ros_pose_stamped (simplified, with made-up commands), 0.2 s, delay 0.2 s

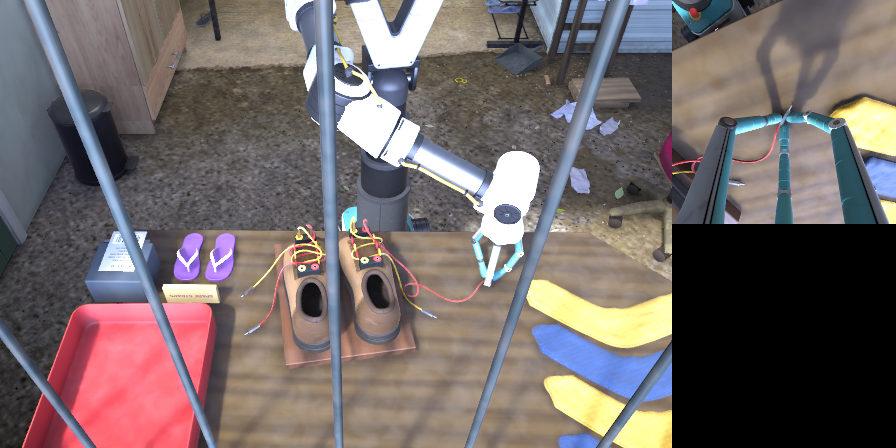R 533 121 812, 0 0 -100, 86 51 0, 9, tips 0 -10 200, 9 6 200, -9 6 200. Base. Camera 1298 -304 1835, -69 8 -72, 14 99 -2
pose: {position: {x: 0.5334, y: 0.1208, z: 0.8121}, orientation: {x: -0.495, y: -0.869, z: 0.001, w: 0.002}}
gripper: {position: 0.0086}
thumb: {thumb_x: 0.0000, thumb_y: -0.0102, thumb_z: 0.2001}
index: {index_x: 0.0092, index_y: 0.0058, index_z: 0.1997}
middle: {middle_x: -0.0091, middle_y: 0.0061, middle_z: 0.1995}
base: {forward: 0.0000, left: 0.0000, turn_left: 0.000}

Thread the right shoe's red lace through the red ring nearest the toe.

pose: {position: {x: 0.5340, y: 0.1210, z: 0.8096}, orientation: {x: -0.496, y: -0.868, z: 0.000, w: 0.001}}
gripper: {position: 0.0000}
thumb: {thumb_x: 0.0000, thumb_y: -0.0040, thumb_z: 0.1982}
index: {index_x: 0.0006, index_y: 0.0004, index_z: 0.1971}
middle: {middle_x: -0.0022, middle_y: 0.0008, middle_z: 0.1975}
base: {forward: -0.0001, left: 0.0000, turn_left: 0.000}
